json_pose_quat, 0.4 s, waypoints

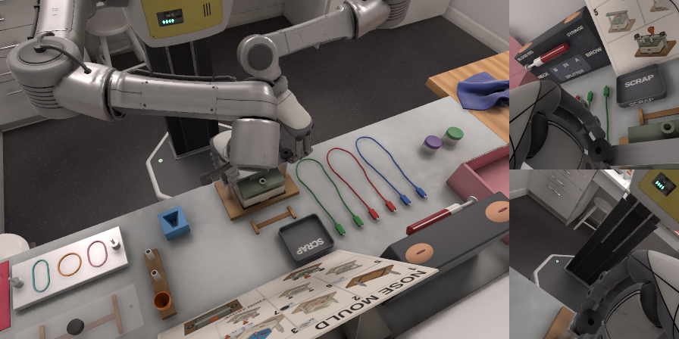R 591 -71 117, 0 2 -100, -100 -1 0, 24, tips 15 28 134, 26 69 136, 6 68 135, -11 47 60. L 589 81 117, 0 0 -100, -90 -44 0, 24, tips 15 -31 135, 26 -72 135, 7 -70 135, -11 -46 60. Base. Camera 1002 -201 716, -53 26 -81, 42 91 1
{"right": {"position": [0.591, -0.071, 0.117], "rotation": [0.005, -0.712, 0.702, 0.008], "gripper": 0.024, "thumb": [0.015, 0.028, 0.134], "index": [0.026, 0.069, 0.136], "middle": [0.006, 0.068, 0.135], "ring": [-0.011, 0.047, 0.060]}, "left": {"position": [0.589, 0.081, 0.117], "rotation": [0.003, 0.850, -0.527, 0.000], "gripper": 0.024, "thumb": [0.015, -0.031, 0.135], "index": [0.026, -0.072, 0.135], "middle": [0.007, -0.070, 0.135], "ring": [-0.011, -0.046, 0.060]}, "base": [0.000, 0.000, 0.000]}

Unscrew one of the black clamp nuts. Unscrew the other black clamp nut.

{"right": {"position": [0.591, -0.072, 0.117], "rotation": [0.002, -0.441, 0.897, 0.000], "gripper": 0.036, "thumb": [0.014, 0.023, 0.134], "index": [0.026, 0.077, 0.136], "middle": [0.006, 0.076, 0.135], "ring": [-0.011, 0.046, 0.064]}, "left": {"position": [0.590, 0.080, 0.117], "rotation": [0.000, 0.631, -0.776, 0.001], "gripper": 0.034, "thumb": [0.014, -0.025, 0.134], "index": [0.027, -0.076, 0.135], "middle": [0.007, -0.076, 0.135], "ring": [-0.011, -0.045, 0.064]}}
